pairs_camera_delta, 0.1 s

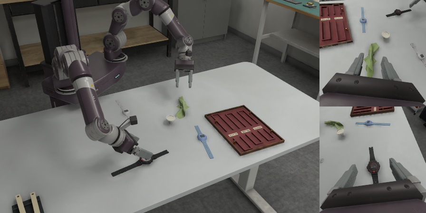R -69 156 1176, 61 37 70, 53 47 -70, 94. L 118 -106 1514, -4 98 -19, -100 -4 3, 52. Base. Camera 869, 1 -83 -56

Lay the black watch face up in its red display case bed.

R: position x=+0 y=+0 z=+0 rotation rx=+0.1 ry=+0.0 rz=+0.1 grip=-26 | L: position x=+0 y=+0 z=+0
